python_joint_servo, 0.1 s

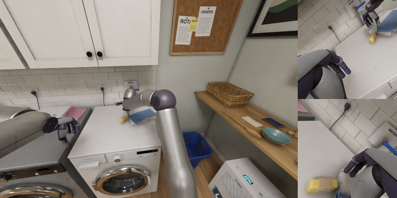R joints 7 29 94 -66 27 62, 636 -403 107, 4 -1 -100, 92 -38 4, 60, tips 16 14 137, 26 90 138, 6 90 138, -15 90 134. L joints -38 28 91 -25 38 14, 526 -27 213, 0 0 -100, -82 58 0, 61, tips 17 -13 137, 26 -89 138, 6 -90 138, -15 -90 134. Camera 34 -64 619, 61 -61 -51, -70 -71 0
right.servo_j([0.117, 0.506, 1.646, -1.150, 0.476, 1.082])
right.gripper.move(0.060)
right.move_thumb(0.016, 0.014, 0.137)
right.move_index(0.026, 0.090, 0.138)
right.move_middle(0.006, 0.090, 0.138)
right.move_ring(-0.015, 0.090, 0.134)
left.servo_j([-0.655, 0.494, 1.584, -0.433, 0.657, 0.238])
left.gripper.move(0.061)
left.move_thumb(0.017, -0.013, 0.137)
left.move_index(0.026, -0.089, 0.138)
left.move_middle(0.006, -0.090, 0.138)
left.move_ring(-0.015, -0.090, 0.134)

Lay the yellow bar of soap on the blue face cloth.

right.servo_j([0.116, 0.523, 1.604, -0.984, 0.415, 0.814])
right.gripper.move(0.071)
right.move_thumb(0.016, 0.008, 0.137)
right.move_index(0.027, 0.094, 0.138)
right.move_middle(0.005, 0.096, 0.138)
right.move_ring(-0.016, 0.096, 0.133)
left.move_middle(0.005, -0.091, 0.137)
